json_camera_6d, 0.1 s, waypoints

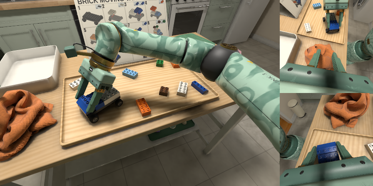R -171 27 415, -46 86 24, -69 -51 51, 63. L -366 0 323, 58 40 71, 34 67 -66, 37. Base. Head -21 45. Camera 379, 0 -70 -71
{"right": {"position": [-0.171, 0.027, 0.415], "rotation": [-0.560, -0.071, -0.826, -0.690, -0.511, 0.512], "gripper": 0.063}, "left": {"position": [-0.366, 0.000, 0.323], "rotation": [0.742, -0.622, -0.249, 0.343, 0.673, -0.656], "gripper": 0.037}, "base": [0.000, 0.000, 0.000], "head": [-0.362, 0.788]}

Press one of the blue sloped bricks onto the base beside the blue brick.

{"right": {"position": [-0.169, 0.029, 0.417], "rotation": [-0.569, -0.072, -0.819, -0.683, -0.513, 0.520], "gripper": 0.048}, "left": {"position": [-0.366, 0.000, 0.323], "rotation": [0.741, -0.626, -0.245, 0.348, 0.669, -0.657], "gripper": 0.037}, "base": [0.000, 0.000, -0.001], "head": [-0.363, 0.790]}
